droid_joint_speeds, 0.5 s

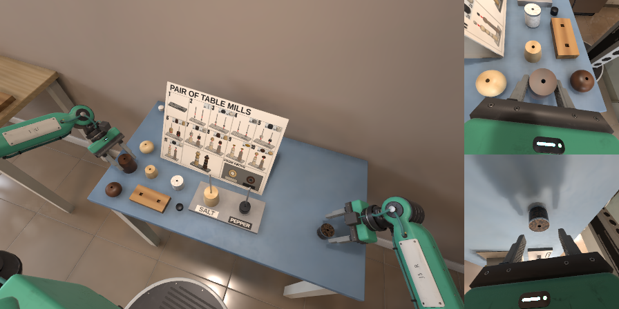R joints 65 58 -67 89 -73 88 -85, 581 -323 71, -19 47 -86, -92 -38 0, 66. L joints 51 80 -66 96 -52 73 -94, 479 413 43, -9 -70 -71, -99 12 0, 51. Torso joints 579. Base. Camera 242 -109 806, 50 21 -84, 45 -89 4

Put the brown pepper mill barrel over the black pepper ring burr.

[0.00, 0.00, 0.00, 0.00, 0.00, 0.00, 0.00, 0.40, 0.26, 0.08, -0.05, 0.46, -0.12, -0.43, 0.83, 0.64, 0.001, 0.000, 0.000, 0.000]
